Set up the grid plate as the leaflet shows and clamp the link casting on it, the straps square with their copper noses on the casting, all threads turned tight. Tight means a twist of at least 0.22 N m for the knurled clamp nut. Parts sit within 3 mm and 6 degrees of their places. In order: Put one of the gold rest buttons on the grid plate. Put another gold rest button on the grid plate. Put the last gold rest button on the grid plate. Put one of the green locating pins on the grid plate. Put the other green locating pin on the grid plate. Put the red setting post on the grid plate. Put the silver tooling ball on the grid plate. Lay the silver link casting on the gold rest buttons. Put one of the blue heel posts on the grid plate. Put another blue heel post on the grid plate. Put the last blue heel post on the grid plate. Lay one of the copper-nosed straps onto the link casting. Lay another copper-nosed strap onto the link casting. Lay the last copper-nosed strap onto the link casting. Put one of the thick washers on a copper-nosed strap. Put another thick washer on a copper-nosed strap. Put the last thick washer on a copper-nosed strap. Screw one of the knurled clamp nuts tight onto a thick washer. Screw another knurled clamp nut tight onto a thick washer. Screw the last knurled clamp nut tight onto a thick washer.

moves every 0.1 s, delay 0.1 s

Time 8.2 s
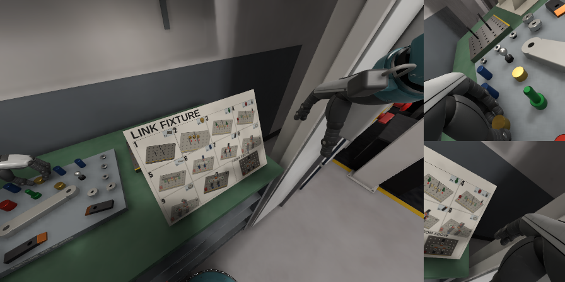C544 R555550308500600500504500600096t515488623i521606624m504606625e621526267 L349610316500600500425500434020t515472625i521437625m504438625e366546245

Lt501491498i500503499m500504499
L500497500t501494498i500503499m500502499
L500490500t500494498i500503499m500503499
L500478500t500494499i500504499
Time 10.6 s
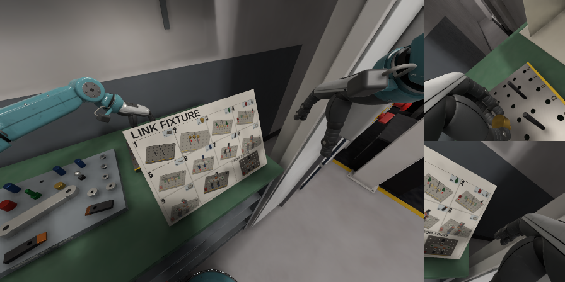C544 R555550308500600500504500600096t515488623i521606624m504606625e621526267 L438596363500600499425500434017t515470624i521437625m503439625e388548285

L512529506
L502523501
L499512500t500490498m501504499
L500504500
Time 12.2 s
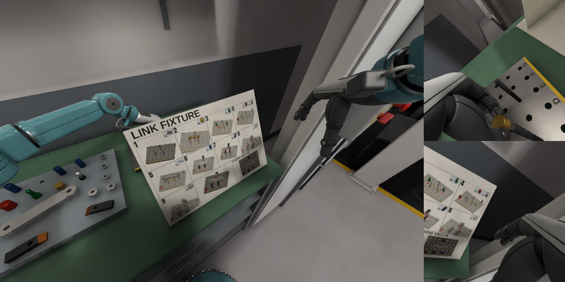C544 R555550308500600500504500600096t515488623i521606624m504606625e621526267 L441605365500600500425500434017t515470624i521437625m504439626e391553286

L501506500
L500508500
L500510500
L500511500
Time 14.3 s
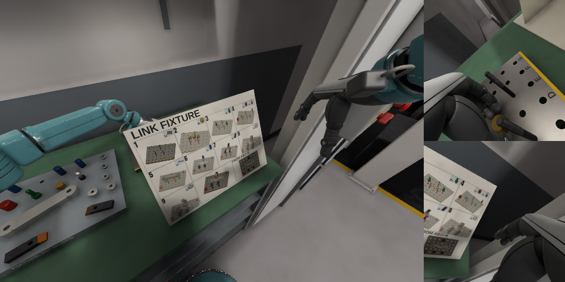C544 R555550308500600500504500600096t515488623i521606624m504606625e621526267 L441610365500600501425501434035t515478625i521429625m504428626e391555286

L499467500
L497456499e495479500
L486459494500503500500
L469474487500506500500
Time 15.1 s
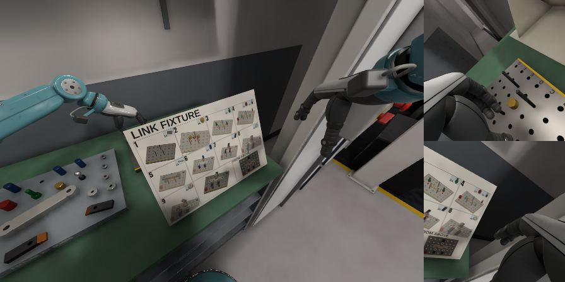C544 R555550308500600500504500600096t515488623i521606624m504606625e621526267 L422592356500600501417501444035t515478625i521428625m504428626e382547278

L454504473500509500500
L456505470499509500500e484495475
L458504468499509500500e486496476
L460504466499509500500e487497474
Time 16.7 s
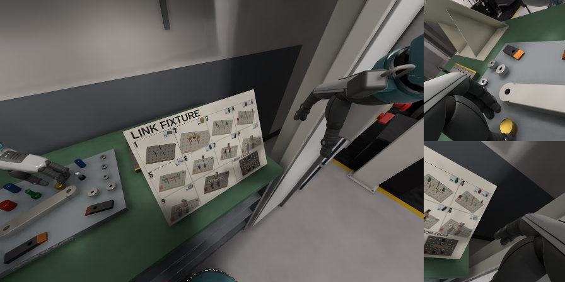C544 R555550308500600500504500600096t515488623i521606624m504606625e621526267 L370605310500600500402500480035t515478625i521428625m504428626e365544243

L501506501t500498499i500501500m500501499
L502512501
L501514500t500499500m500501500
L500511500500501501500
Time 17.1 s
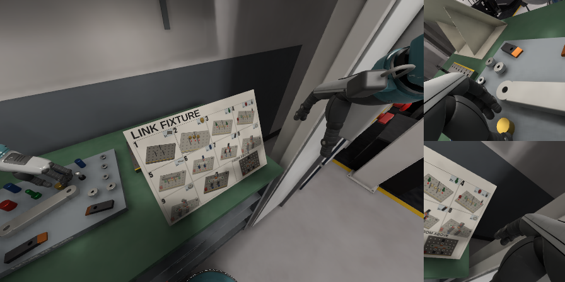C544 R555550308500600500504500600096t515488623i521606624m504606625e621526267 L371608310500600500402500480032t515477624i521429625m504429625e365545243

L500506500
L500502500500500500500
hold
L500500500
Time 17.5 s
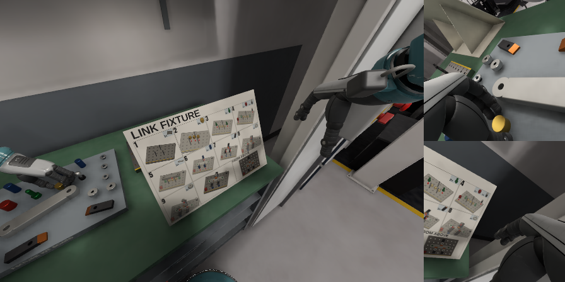C544 R555550308500600500504500600096t515488623i521606624m504606625e621526267 L371610310500600500402500480033t515477625i521429625m504429625e366545244

Lt500497500i500502500m500503500
Lt500495500i500504500m500505500
Lt500495500i500504500m500505500
Lt500495500i500504500m500506500
Lt500495500i500504500m500506500
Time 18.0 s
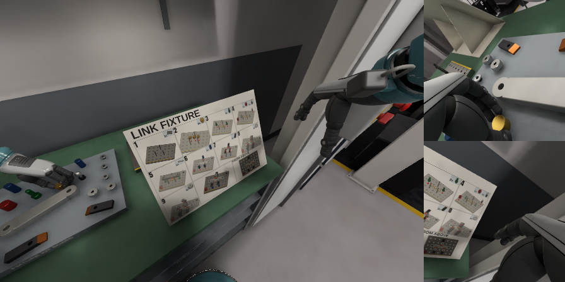C544 R555550308500600500504500600096t515488623i521606624m504606625e621526267 L371610310500600500402500480023t515472625i521434625m504435626e366545244

Lt500495500i500504500m500506500
Lt500501500i500504500m500506500
Lt500497499i500501500m500501499
Lt501492498i500503499m500502499
Lt501486496i500504498m500502498
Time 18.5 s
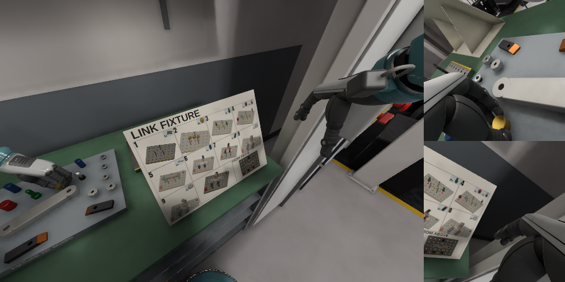C544 R555550308500600500504500600096t515488623i521606624m504606625e621526267 L371610310500600500402500480019t515471625i521436625m504439626e366545244

L500499500i500505498
L500494500i500506498m501504498
L501485500i500507498m501505498
L501472501500499500500
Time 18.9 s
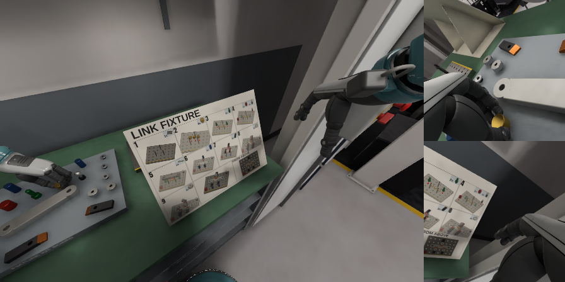C544 R555550308500600500504500600096t515488623i521606624m504606625e621526267 L371607310500600500402500480017t516469624i521436625m504438626e365545243

L502464503500497500500
L507471509500490500500
L513482516500484500500
L515489519500481500500
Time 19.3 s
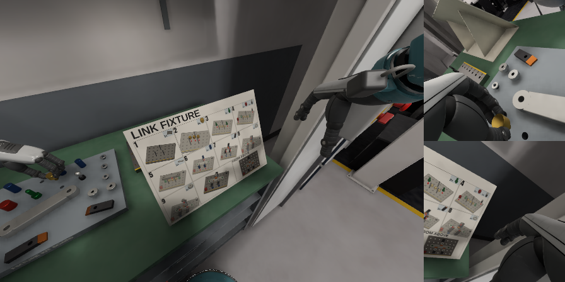C544 R555550308500600500504500600096t515488623i521606624m504606625e621526267 L374596314499600500405499467017t516469624i521436625m504438626e365542241

L515492520500480500500
L515494520500480499500
L516495519501480499500
L516495519501480500500
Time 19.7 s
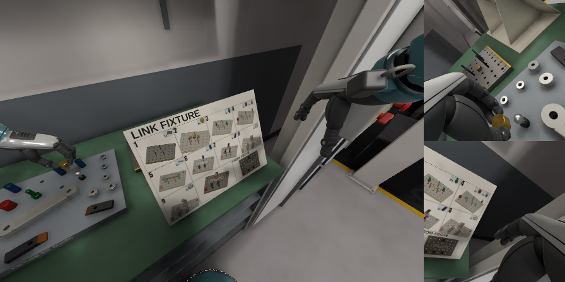C544 R555550308500600500504500600096t515488623i521606624m504606625e621526267 L379593321500600499417500444017t516469624i521436625m504438626e365542241

L515495519500480500500
L515495519500480500500
L515496519501480500500
L516496518501480500500
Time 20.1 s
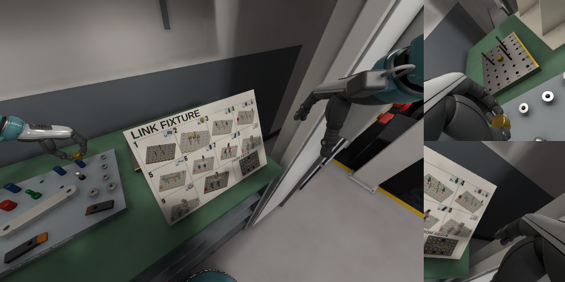C544 R555550308500600500504500600096t515488623i521606624m504606625e621526267 L386591329499600499437499423017t516469624i521436625m504438626e365542242

L516496517500480500500
L516496517500480500500
L517496517501480499500
L517496516501480499500
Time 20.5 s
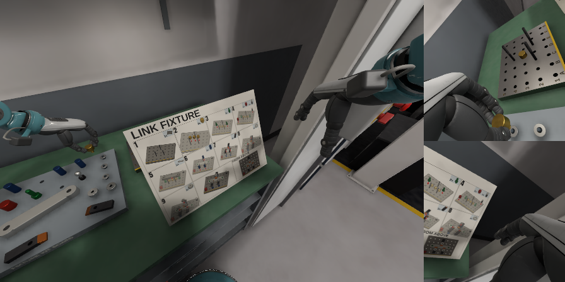C544 R555550308500600500504500600096t515488623i521606624m504606625e621526267 L393590337499600500462499408017t516469624i521436625m504438626e366543245

L517495515500480500500e504500517
L517495514500480500500
L517495514500480500500
L517497513500480500500
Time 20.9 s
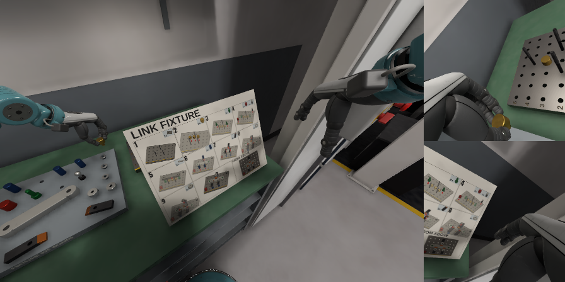C544 R555550308500600500504500600096t515488623i521606624m504606625e621526267 L400588343500600500490500401017t516469624i521436625m504438626e367544252

L518496513501480500500
L518496512500480500500
L518496511500480500500
L518496510500480500500
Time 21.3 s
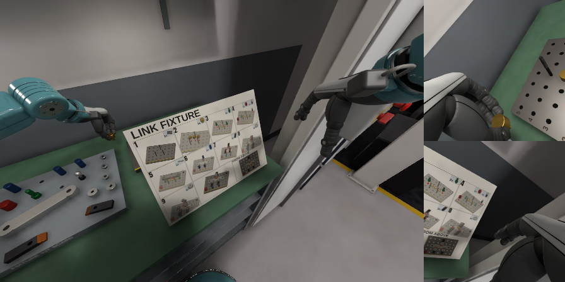C544 R555550308500600500504500600096t515488623i521606624m504606625e621526267 L408586349500600500523500403017t516469624i521436625m504438626e373546265

L519496510500480500500
L519496509500480500500
L519497509500480500500
L519497509500480500500e522498528
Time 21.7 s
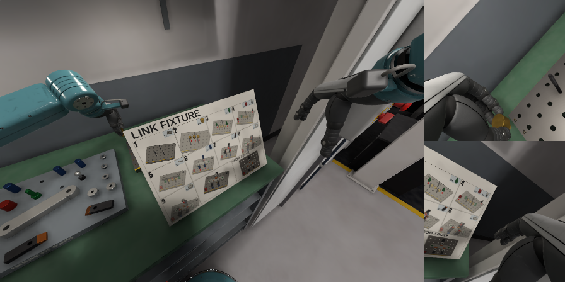C544 R555550308500600500504500600096t515488623i521606624m504606625e621526267 L416584353500600500550500414017t516469624i521436625m504438626e381547276

L520497508500481501500
L520497508500481501500
L519498508500480500500
L519499508500480500500
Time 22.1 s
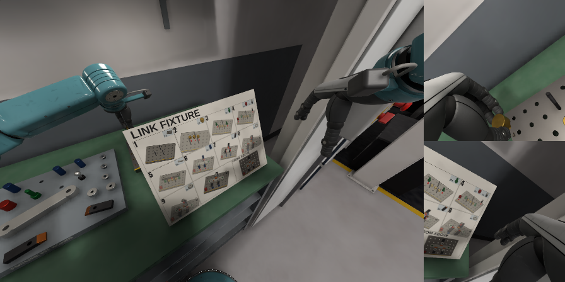C544 R555550308500600500504500600096t515488623i521606624m504606625e621526267 L425583356500600500573500432017t516469624i521436625m504438626e392546288

L519501508500480500500
L519506508500481500500e531495521
L518514508500482500500e528491517
L511531505500489501500e518500510
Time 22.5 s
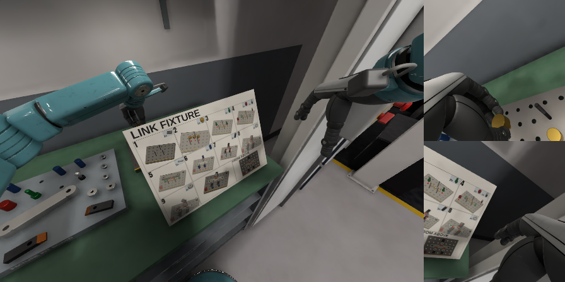C544 R555550308500600500504500600096t515488623i521606624m504606625e621526267 L433586360500600500589500455017t516469624i521436625m504438626e404545296

L504546502500496500500e506513502
L500546500500499500500
L499533500
L500518499
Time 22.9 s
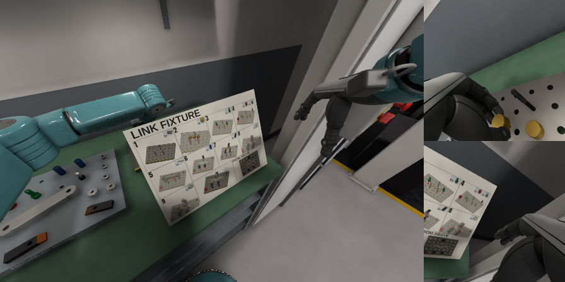C544 R555550308500600500504500600096t515488623i521606624m504606625e622526267 L434602360500600499591500459017t516469624i521436625m504438626e407549297

L500507499
hold
hold
L500500500
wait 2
L500502500
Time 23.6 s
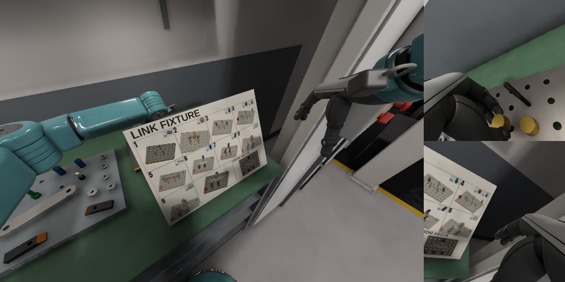C544 R555550308500600500504500600096t515488623i521606624m504606625e621526267 L434605360500600500591500459017t516469624i521436625m504438626e407552297

L500505500
L500507500
L500507500
L500509500
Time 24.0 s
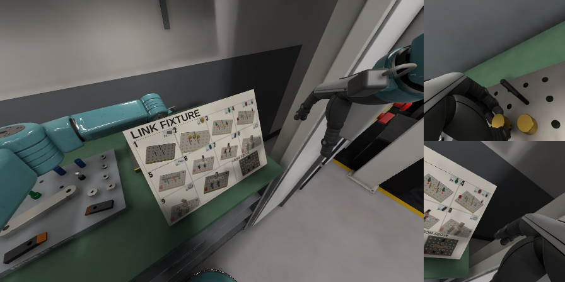C544 R555550308500600500504500600096t515488623i521606624m504606625e621526267 L433608360500600500591500459017t516469624i521436625m504438626e407553296

L500510500m500506497
L500507500
hold
hold
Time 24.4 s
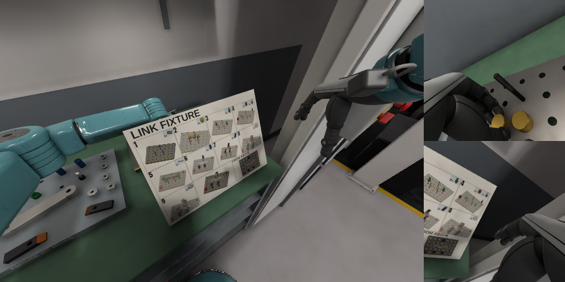C544 R555550308500600500504500600096t515488623i521606624m504606625e621526267 L433611360500600500591500459018t515470625i521436625m504439625e407555296

L501501500t501492499i499505499m500504499
Lt500497500i500502500m500501500
Lt500501500i500499500m500499500
Li500499500m500499500
Lt500502499i500498499m500498499
Lt500503500i500498500m500498500
L500500500t500506500i500494500m500493500
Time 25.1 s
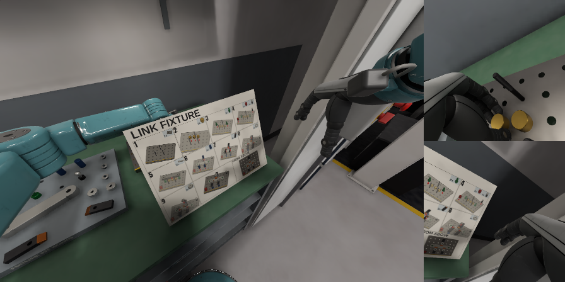C544 R555550308500600500504500600096t515488623i521606624m504606625e621526267 L434611360500600500591500459021t515471624i521434625m504436625e407555296

Li500494500m500492500
Lt500504500i500496500m500494500
Li500499500
L500497500
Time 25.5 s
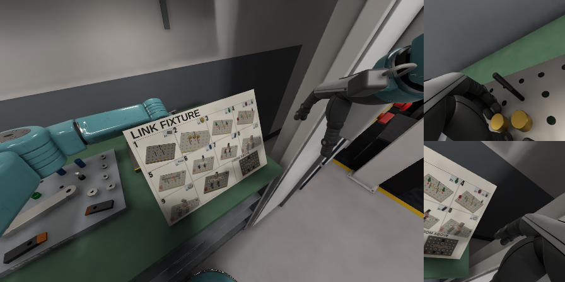C544 R555550308500600500504500600096t515488623i521606624m504606625e621526267 L434611360500600500591500458033t515477624i521429625m504429625e407555296

L500485500
L500471500
L500457500e497478502
L498449500500501501500e496473501
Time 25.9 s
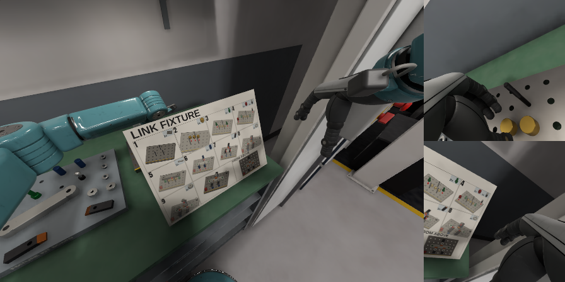C544 R555550308500600500504500600096t515488623i521606624m504606625e621526267 L434602360500600500591500458034t515477624i521429625m504429625e407552296

L490453496500506501500
L480464492500511500500
L470480489500516500500
L465493488500518500500
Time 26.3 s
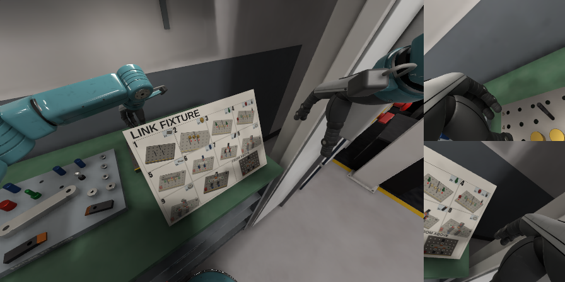C544 R555550308500600500504500600096t515488623i521606624m504606625e621526267 L426584357499600500584501445034t515477624i521429625m504429625e396542291

L464500487499519500500
L464503487499520500500
L464504487500520500500
L464505486500519499500
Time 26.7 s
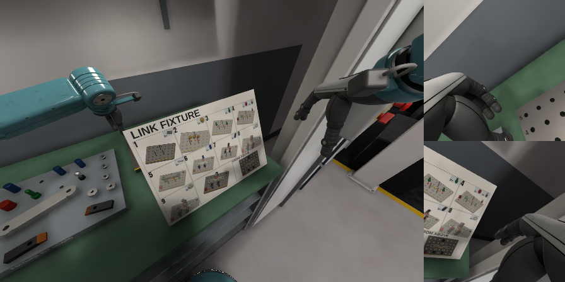C544 R555550308500600500504500600096t515488623i521606624m504606625e621526267 L413585353499600500567501426034t515477624i521429625m504429625e384542280

L465505486500519499500
L465505486500520500500
L465505486500520500500
L465505484500519500500
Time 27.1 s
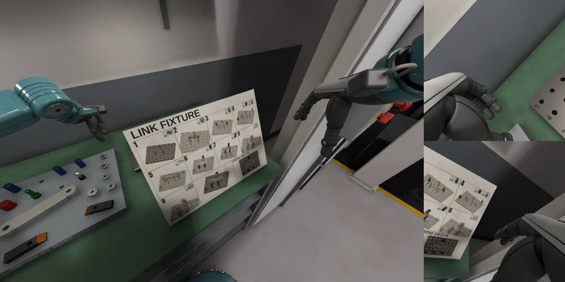C544 R555550308500600500504500600096t515488623i521606624m504606625e621526267 L398587347499600500543501410034t515477624i521429625m504429625e372543263

L466505483500519500500
L467505482500520500500
L468506481499520500500
L468506480499519500500
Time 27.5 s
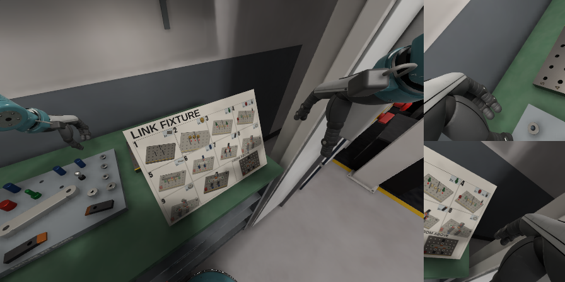C544 R555550308500600500504500600096t515488623i521606624m504606625e621526267 L382589338499600500512500401034t515477624i521429625m504429625e365542244

L469506478500519500500
L470505477500520500500
L470505476500520500500
L471505475500520500500
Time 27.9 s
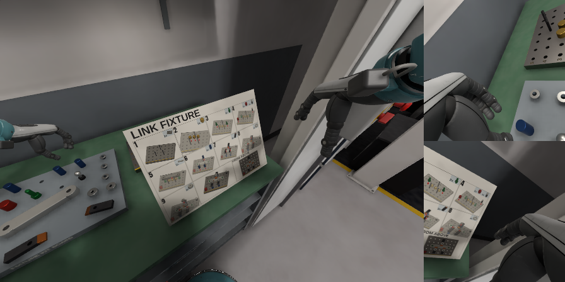C544 R555550308500600500504500600096t515488623i521606624m504606625e621526267 L370591330499600500488500401034t515477624i521429625m504429625e364540236

L472505474500520500500
L473505473499520500500
L474506472499520500500
L475505471500520500500
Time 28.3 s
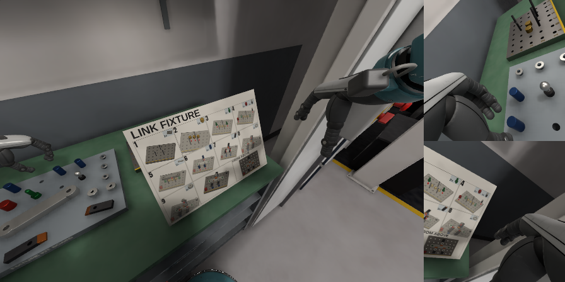C544 R555550308500600500504500600096t515488623i521606624m504606625e621526267 L358593319500600500460500408034t515477624i521429625m504429625e364539230

L476505470500520500500e499504497
L476505469500520500500
L475506469499520500500
L475506469499520501500
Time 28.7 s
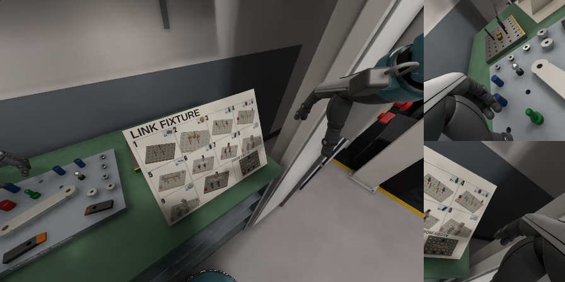C544 R555550308500600500504500600096t515488623i521606624m504606625e621526267 L348595306500600501435501424034t515477624i521429625m504429625e364540228

L476506469499520501500
L476506469499520500500
L475507469499520500500
L477509471499519501500
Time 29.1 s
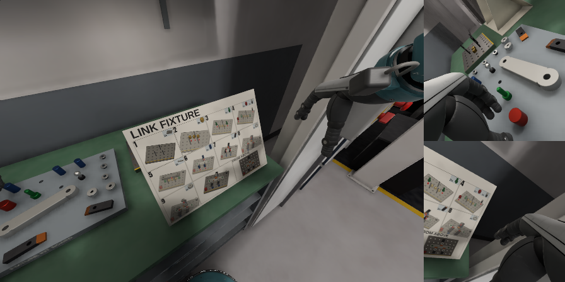C544 R555550308500600500504500600096t515488623i521606624m504606625e621525267 L336598291501600501414501449034t515477624i521429625m504429625e364542235

L484515479499513501500
L492518489499507501500
L497513496
hold
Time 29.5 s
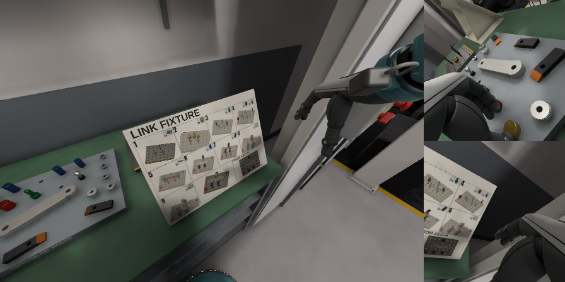C544 R555550308500600500504500600096t515488623i521606624m504606625e621525267 L332604285500600500408500460034t515477624i521429625m504429625e365544242

hold
hold
L500507500t500499500i500501500m500501500
L500513500
L500514500
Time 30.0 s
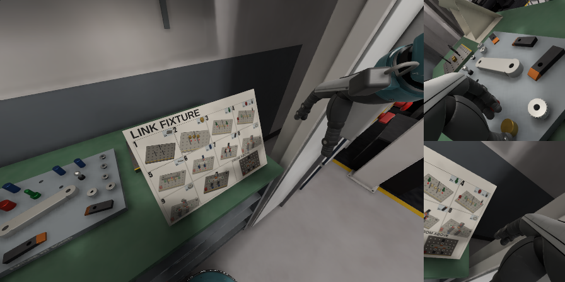C544 R555550308500600500504500600096t515488623i521606624m504606625e621525267 L332606285500600500408500460033t515477624i521429625m504429625e365545243

L500512499
L500507500500501500500
hold
L500500500
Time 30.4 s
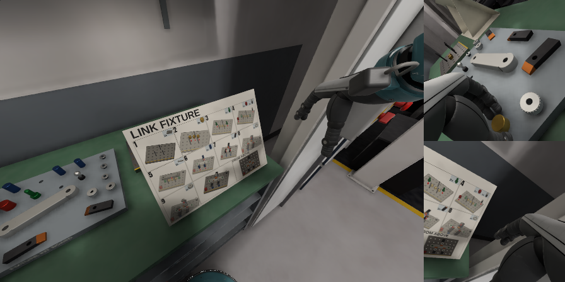C544 R555550308500600500504500600096t515488623i521606624m504606625e621525267 L332610285500600500408500460032t515476624i521430625m504430625e366546244

hold
hold
Lt500498500i500501500m500503500
Lt500495500i500504500m500505500
hold
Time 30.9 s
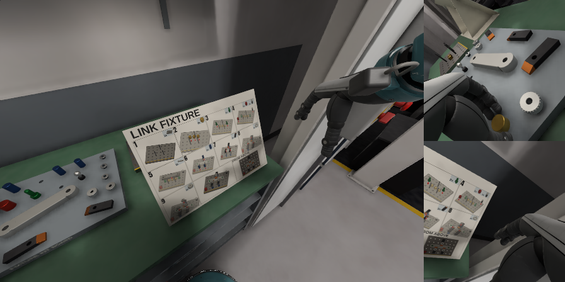C544 R555550308500600500504500600096t515488623i521606624m504606625e621525267 L332610285500600500408500461030t515475624i521430625m504431625e366546244

Lt500496500i500504500m500505500
Lt500496500i500504500m500505500
Lt500496500i500504500m500505500
Lt500501500i500504500m500505500
